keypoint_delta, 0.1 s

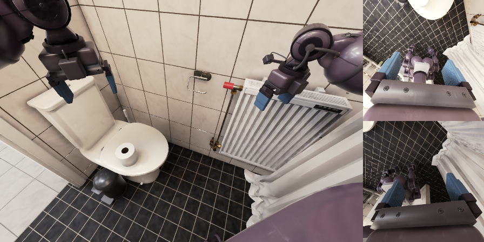R 297 291 357, -4 100 -2, 93 4 36, 94. L -229 209 299, 0 100 0, 92 0 38, 94. Camera 813, 0 73 68, 100 0 0

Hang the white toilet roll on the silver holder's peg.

R498513516487476494422506447 L500500500
